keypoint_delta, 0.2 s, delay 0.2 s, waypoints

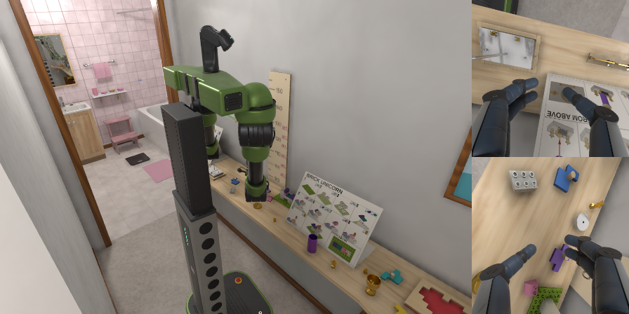R 47 938 1400, 0 87 50, 28 -48 83, 43, tips 0 -31 146, 12 30 146, -12 29 146. L -273 870 1797, 0 100 0, -70 0 72, 37, tips 0 28 146, 12 -27 147, -12 -27 146. Base. Camera 1893, -2 47 88, 100 5 0

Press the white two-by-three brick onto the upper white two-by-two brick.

R477497522477499485509522468t500500500i500499500m500500500 L500501500504499498497499504t500500500i500500500m500500500 B500500500
